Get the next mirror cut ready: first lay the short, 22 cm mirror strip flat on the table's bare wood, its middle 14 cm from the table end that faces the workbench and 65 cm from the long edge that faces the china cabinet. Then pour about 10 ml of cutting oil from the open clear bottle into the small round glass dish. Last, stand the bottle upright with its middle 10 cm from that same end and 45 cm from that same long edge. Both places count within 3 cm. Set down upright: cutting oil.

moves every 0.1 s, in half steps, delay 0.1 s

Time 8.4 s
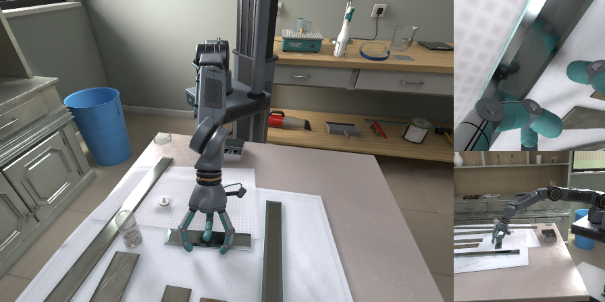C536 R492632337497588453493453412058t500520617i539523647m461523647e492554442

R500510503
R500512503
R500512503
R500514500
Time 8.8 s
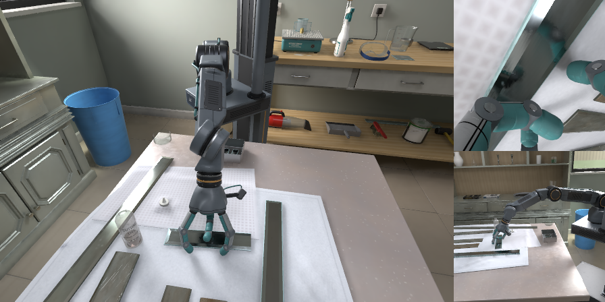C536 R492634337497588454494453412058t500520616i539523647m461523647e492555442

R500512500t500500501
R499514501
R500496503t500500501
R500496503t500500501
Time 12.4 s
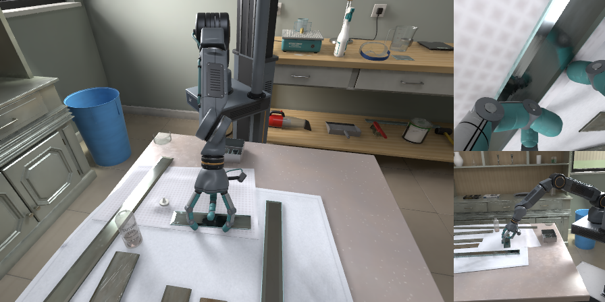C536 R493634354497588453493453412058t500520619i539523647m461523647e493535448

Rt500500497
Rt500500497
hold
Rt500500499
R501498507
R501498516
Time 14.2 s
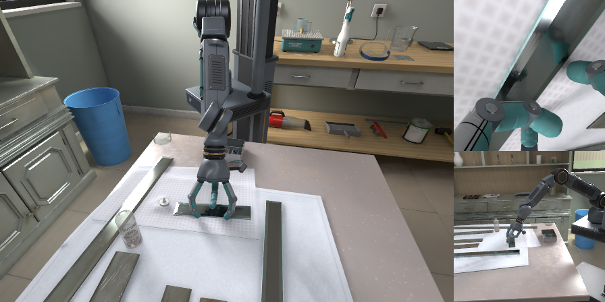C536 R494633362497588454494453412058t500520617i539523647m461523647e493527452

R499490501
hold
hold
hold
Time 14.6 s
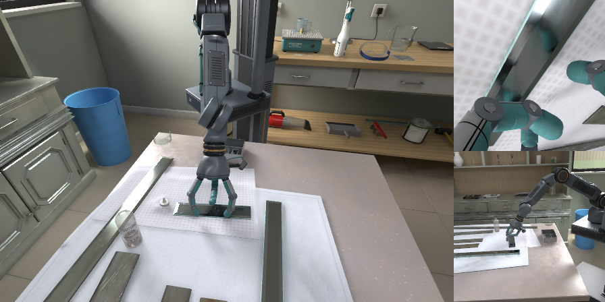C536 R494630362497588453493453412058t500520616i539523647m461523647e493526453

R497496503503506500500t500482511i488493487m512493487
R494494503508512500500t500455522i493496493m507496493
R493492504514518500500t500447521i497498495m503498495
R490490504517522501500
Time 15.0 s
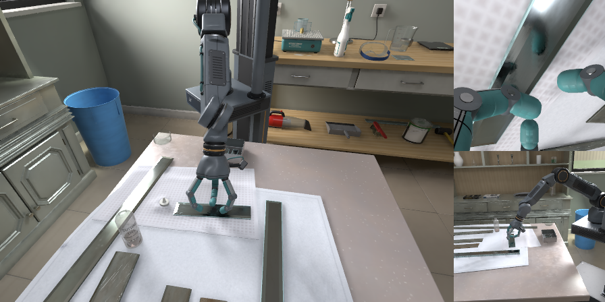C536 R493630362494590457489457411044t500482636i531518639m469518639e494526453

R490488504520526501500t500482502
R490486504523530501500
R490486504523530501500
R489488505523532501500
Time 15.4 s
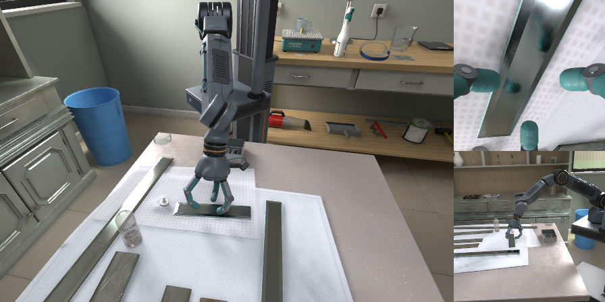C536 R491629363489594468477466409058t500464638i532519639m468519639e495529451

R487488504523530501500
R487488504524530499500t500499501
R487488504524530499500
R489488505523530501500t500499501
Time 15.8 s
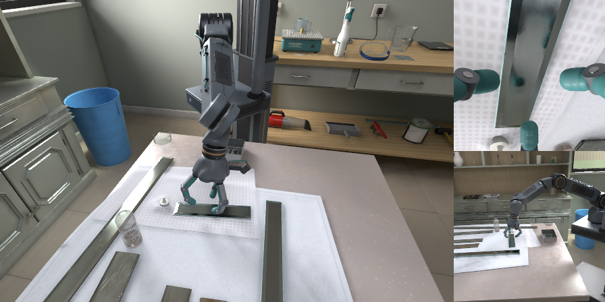C536 R489627364485597482462478410058t500463639i532519639m468519639e495535448

R490490507520526501500
R491490505517522501500
R493492504514518500500
R494494503511516500500
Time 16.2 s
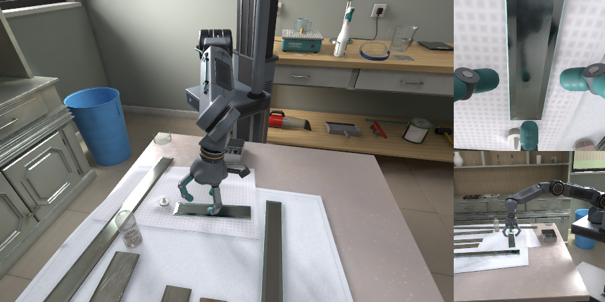C536 R487626365483598497448488415059t500463639i532519639m468519639e495547444

hold
hold
R498498504503502500500
hold
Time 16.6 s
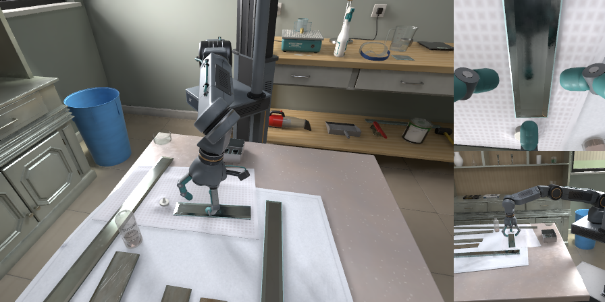C536 R487625365482598501444490417059t500463639i532519639m468519639e495552443

hold
hold
hold
R497510500
R496522496500498500500
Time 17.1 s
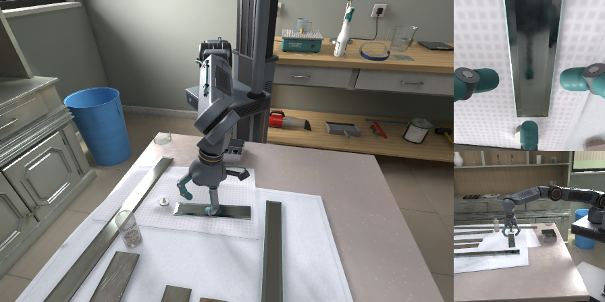C536 R487625365482598501444491417059t500463639i532519639m468519639e494554442

R496532496
R496530498
R499520501
hold
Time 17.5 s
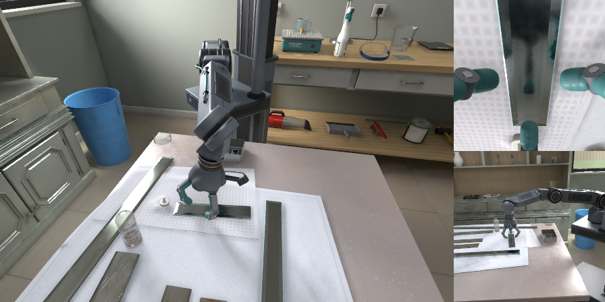C536 R486630364482598501445491417059t500463639i532519639m468519639e494558441

hold
hold
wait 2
R499502501
R499506501
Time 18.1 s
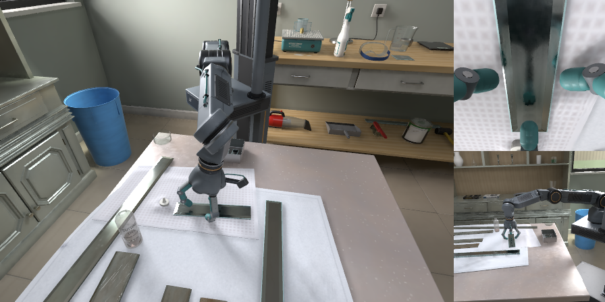C536 R486631364482598501445491417059t500463639i532519639m468519639e494558441

R500510503
R500512503
R500514503
R499514501
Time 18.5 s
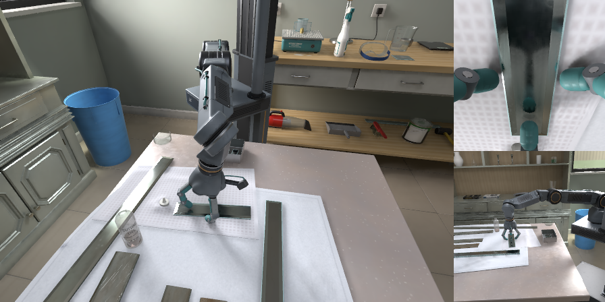C536 R486633364482598501445491417059t500463639i532519639m468519639e494559441

R499496501
hold
hold
Rt500499500
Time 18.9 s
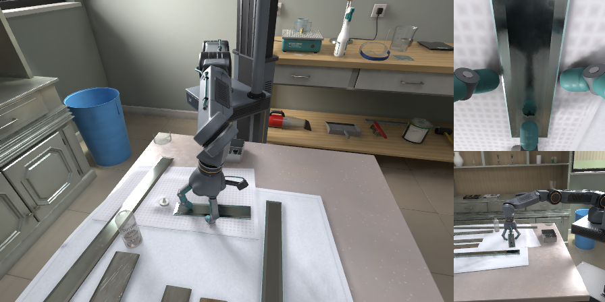C536 R486633364483598501445491417058t500463639i532519639m468519639e494560441

R500498503
hold
hold
Rt500499501
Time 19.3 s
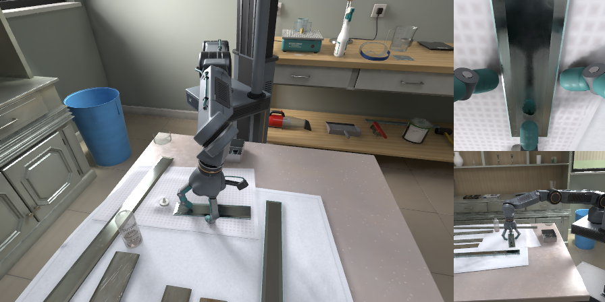C536 R486633364482598501445491417059t500463639i532519639m468519639e494559441

hold
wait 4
R499500501
hold
hold
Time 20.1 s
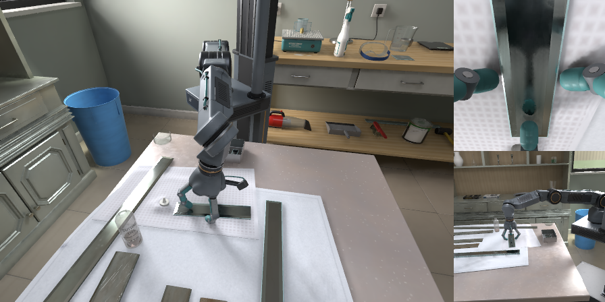C536 R486633364482598501445491417059t500463639i532519639m468519639e494559441

hold
R499502501
hold
Ri501501500
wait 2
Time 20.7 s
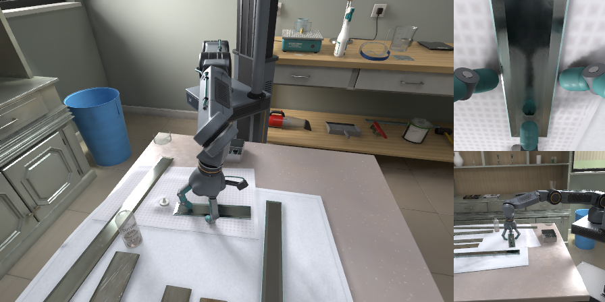C536 R486633364483598501445491417059t500462639i533519639m468519639e494560441

R500504503500500500500t500504497i496498494m504498494
R500508503t500505494
R499508501i495497495m504498495
R499508501i499500500m504498498
Rt500499502i500500501m504498499
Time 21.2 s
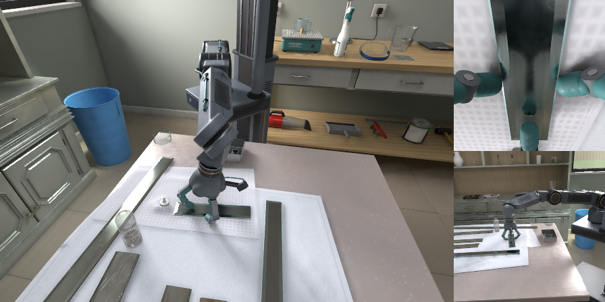C536 R486634364483598502445492417050t500466634i529517634m472516634e494561441

Rt500497505m504498499
Rm505497500
hold
Rm504497500
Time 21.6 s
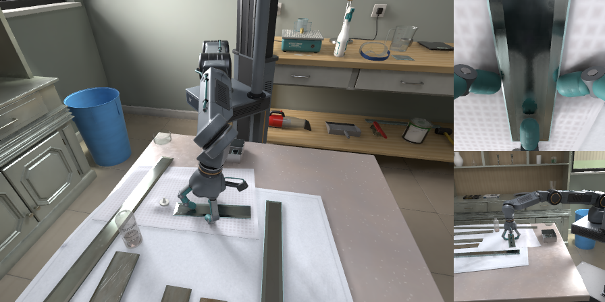C536 R487634364483598501445492417048t500465637i529517634m476514633e494561441

Rm505497500
Rm505497500
Rm505497500
Rm505497500
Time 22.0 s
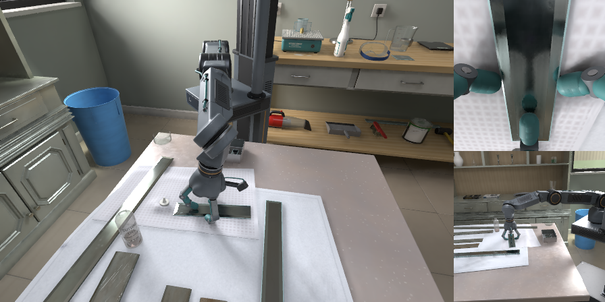C536 R487634364483599502445492417044t500465637i529517634m482511633e494561441

Rm505497500
Rm505497500
Rm505497500
Rm505497500
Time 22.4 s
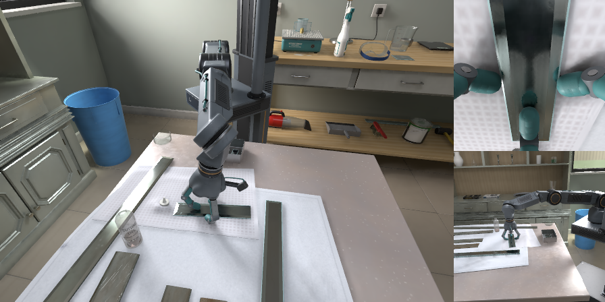C536 R487634364483599502445492417039t500465637i529517634m487507633e494561441

Rm505497499
Rm505497499
Rm505497500
Rm504498500
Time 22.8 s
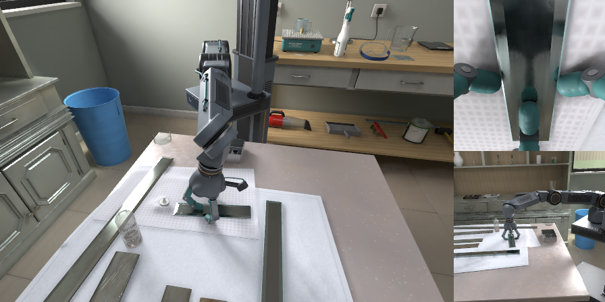C536 R487634364483599502445492417034t500465637i529517634m494504632e494561441

Rm504498500
Rt500500501i499499499m501500499
Rt500506495i496497498m503498497
Rt500507494i494496497m504498496
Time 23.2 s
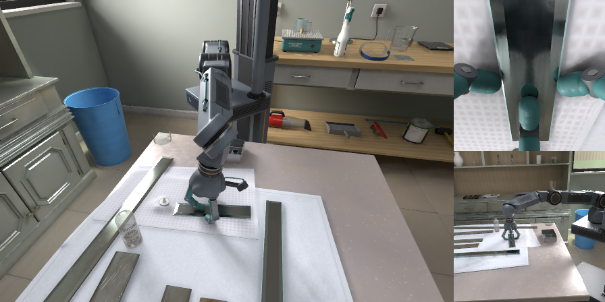C536 R487634364483599502445492417032t500465637i529517634m497502633e494561441

Ri494495497
Ri495496499m502499499
hold
R499498501
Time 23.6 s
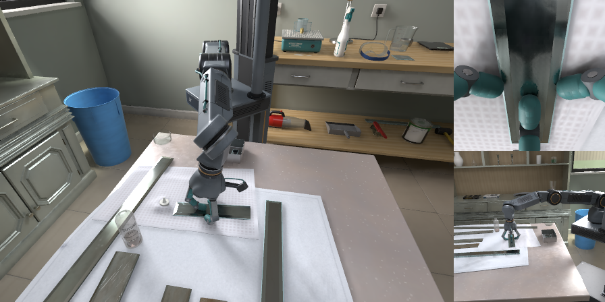C536 R486635364483598501445492417028t500468633i527518633m501500629e494561441

R499494501
R498488504
R498482504
R500478503
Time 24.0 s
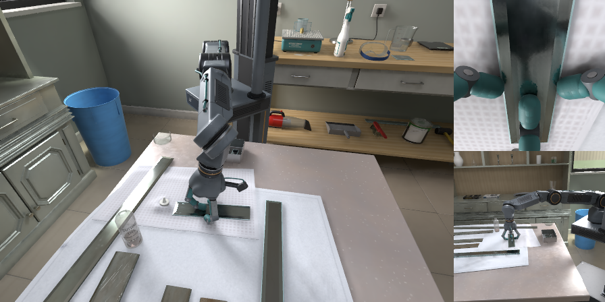C536 R486634364483598501445491417027t500468633i527519634m501500629e494560441

R500474503
R500472503
R500472503
R500472506
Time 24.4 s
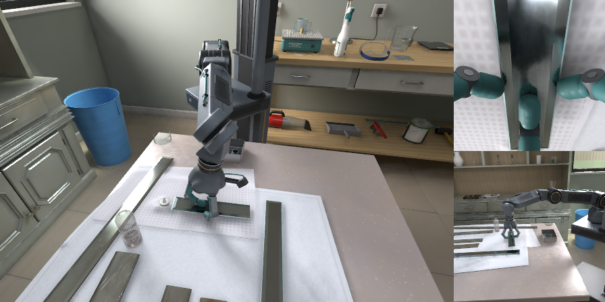C536 R486630364482598501445491417027t500469633i527519634m501500629e494559441

R500472506
R500470508
R501470510
R501470510
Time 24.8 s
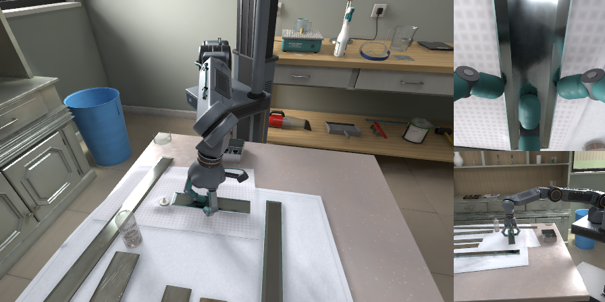C536 R486626365482598501445491417027t500469633i527519634m501500629e494555442

hold
hold
hold
hold
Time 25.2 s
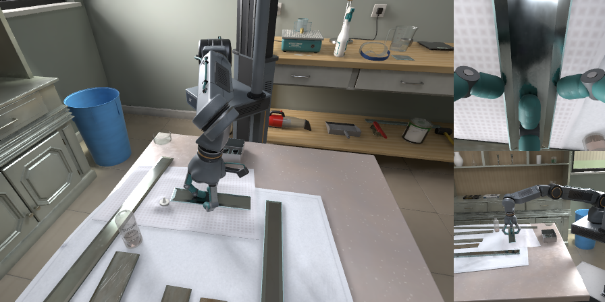C536 R487624366482598501445491417027t500469632i527519634m501500629e494551443

R512494507
R526490514
R543486523
R553484527
R564482533
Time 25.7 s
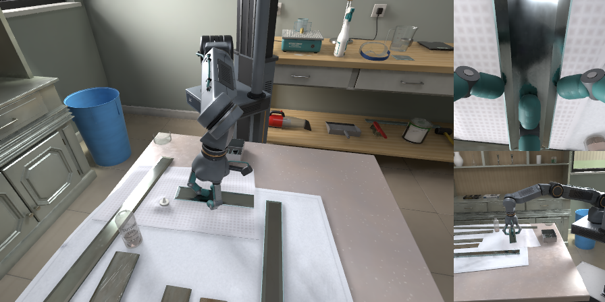C536 R491622368482598501445491417027t500469632i527519634m501500629e497545445

R572482536
R585480541500500497500
R592482546500502497500
R599486547
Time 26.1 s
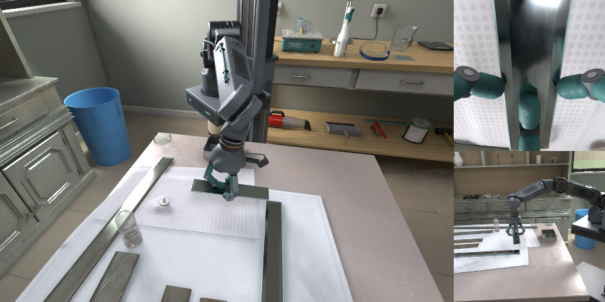C536 R503620373483598501445491417027t500469632i527519634m501500629e504537449

R603490549497504497500
R604494550497504497500
R606496552497506494500
R606498552497506494500
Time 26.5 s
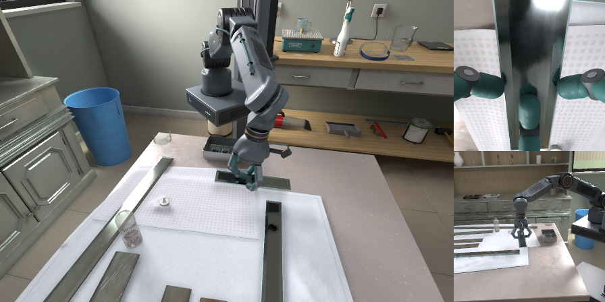C536 R517619380484599501443491418027t500469632i527519634m501500629e511531452

R604500550497506494500
R606500552497506494500
R604500550497506494500
R604500550497506494500
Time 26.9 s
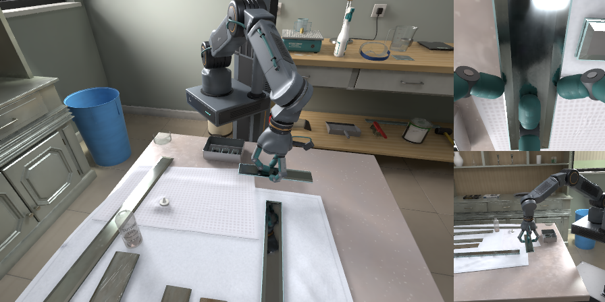C536 R537619389487599500440492420027t500469632i527519634m501500629e521526458

R604500550497506494500
R604502550499506496500
R604502550496506496500
R597510549497506497500
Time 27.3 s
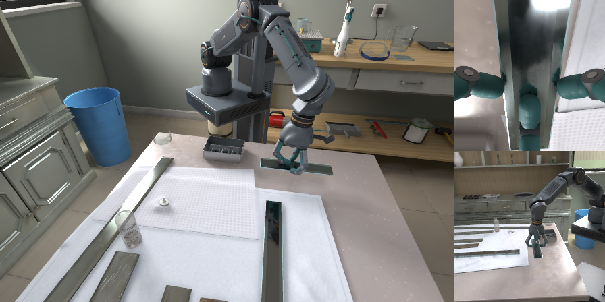C536 R552620396489599499438492422027t500469632i527519634m501500629e527525462

R592518546499504496500
R578528539499504496500
R565538532
R550542524
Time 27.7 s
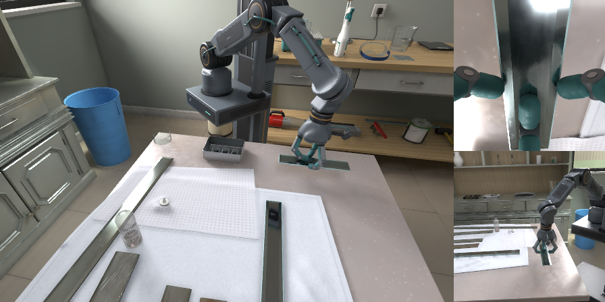C536 R567622403490600498435492424027t500469632i527519634m501500629e536526466

R538544520
R526540514
R518534511
R510520505499500499500
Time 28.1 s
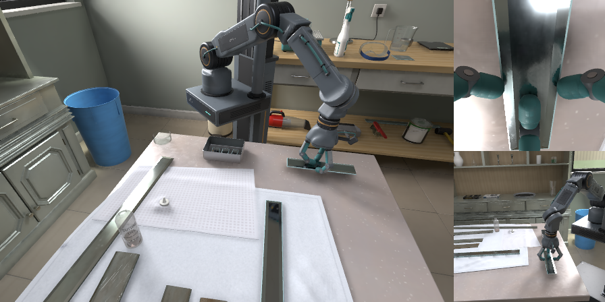C536 R575630407491600498435492425027t500469632i527519634m501500629e541530466

hold
R500502503
hold
hold
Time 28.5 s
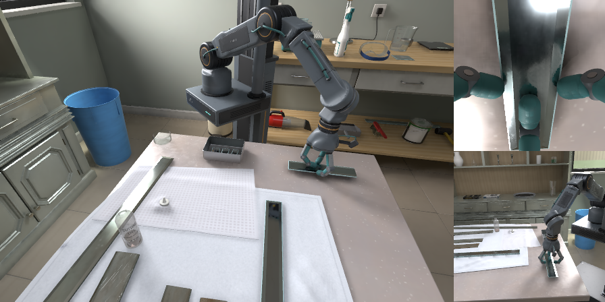C536 R576633408491600497435492425027t500469632i527519634m501500629e542532466

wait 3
R497496500
hold
hold
R497500500
R497506500
R499510501
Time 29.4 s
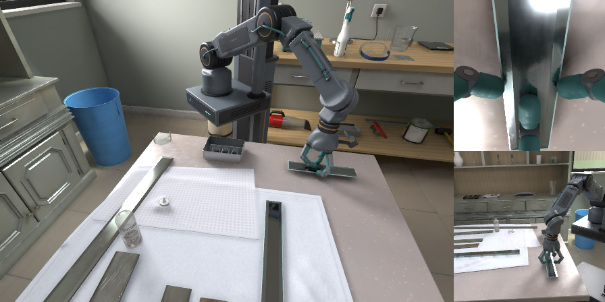C536 R576633407491600497435492425027t500469632i527519634m501500629e542532466

R499512501
R499512501
R499512501
R499512501
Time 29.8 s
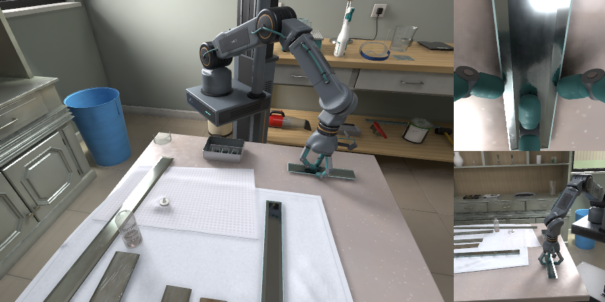C536 R576635407491600497435492425027t500469632i527519634m501500629e542533465

R499512501
R499510501
R499496501
hold
Rt500503500i497494498
hold
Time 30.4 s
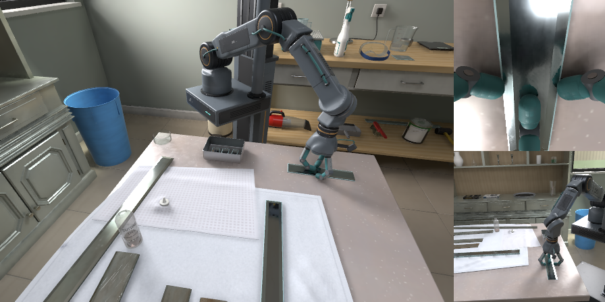C536 R576636407492600497435492425027t500469632i527519634m501500629e542534465

hold
hold
Rt500502499i498496499
Rt500501500i499499500
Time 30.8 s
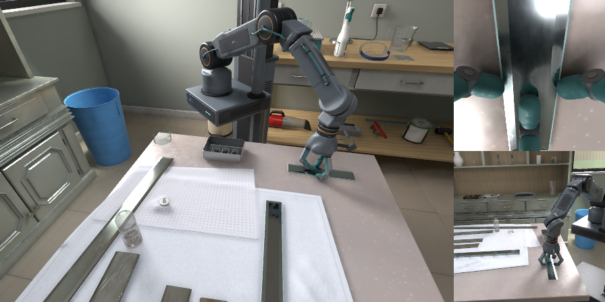C536 R576636407491600497435492425027t500469633i527519634m501500629e542534465

Rt500499502i501501502m499501500
Rt500496504i503502504m497502500
Rt500493508i506503508m491505501
Rt500479512i519509512m472516507
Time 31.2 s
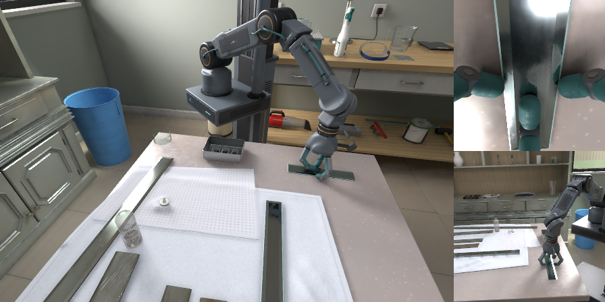C536 R576636407492600497435492425028t500468634i528520636m500500629e542534465

R497504503t500465510i533515510m458524516
R497510503t500460507i538517506
Rt500464502i535516500m475514509
Rt500470499i522510496m488507503
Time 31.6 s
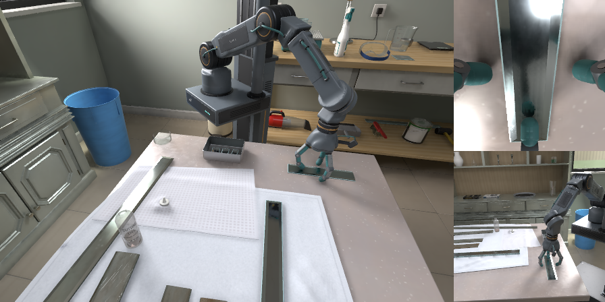C536 R576633407493600496434493425082t500453644i550530648m464521644e541532466

Rt500470497i494497499
Rt500474496i483491501
Rt500486497i481490501m497500501
Rt500511503i494497501
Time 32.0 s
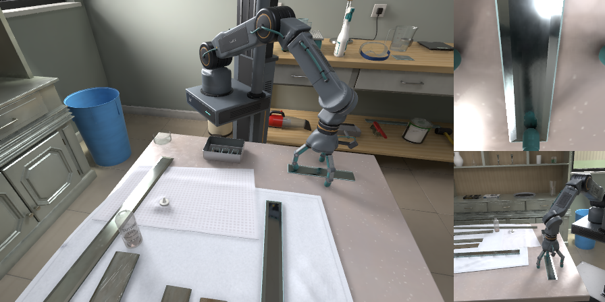C536 R576633407493600498435494425119t500426643i563536646m453530646e541533465

Rt500516504i489494501m499499501
Ri494497501
hold
R493522501t500513503i495496500
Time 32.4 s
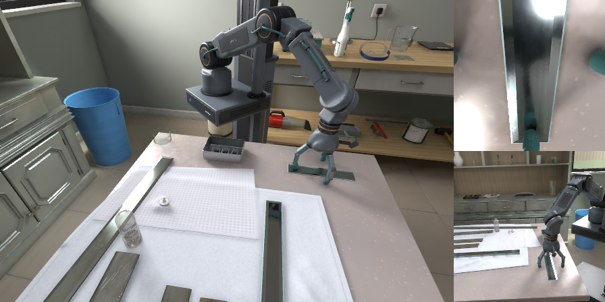C536 R577633408493600498435494425114t500427643i555533646m451531646e541533465

hold
Rt500508503i495496501
Rt500515503i490494501m508492500
Rt500529502i474485499m524483497
Rt500542499i459476492m539475490
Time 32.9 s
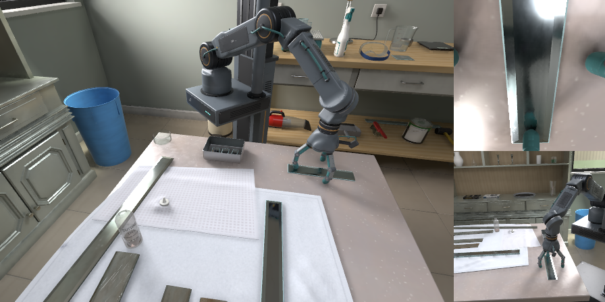C536 R577633407494600499435495425112t500427644i553531646m451530646e541533465

Rt500545497i459476489m537478489
R489522497t500512502i514508502m483510503
Rt500498501i531518505m468519507
R489518497t500489502i531518505
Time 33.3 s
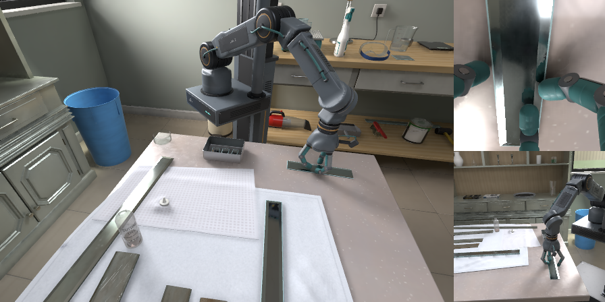C536 R577633408495600500435497424041t500454645i518510641m483510640e541533465

R493516501t500490502i516509501m479513502
R494514503t500490502i509505500m485509501
R496510504i503502500m490506500
R496508504t500490501i500500499m499500500
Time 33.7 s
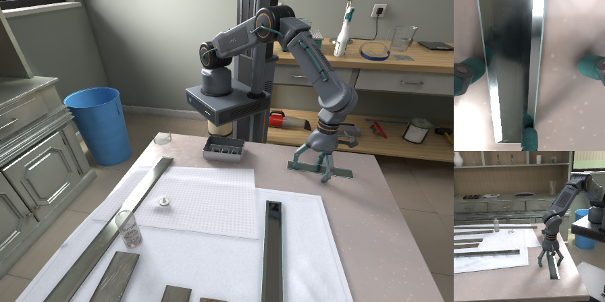C536 R576633407494600499434495425094t500448646i549528647m450529647e541532465

R497502506t500489501i499499500m503498500
R497496506t500489500i499499500m505497500
R498488504t500490500
R500480503t500494499
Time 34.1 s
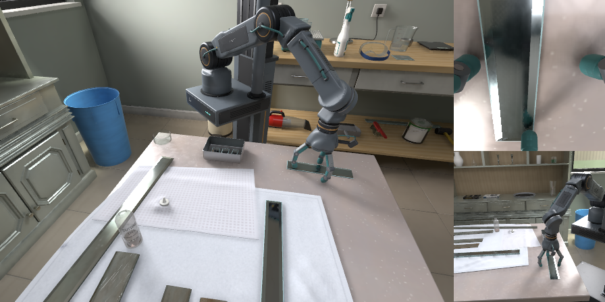C536 R576632407493600498434494425099t500442647i549528646m450529647e541532465

R499468501t500501500
R499464501t500506500
R499462501t500507500
R499464501
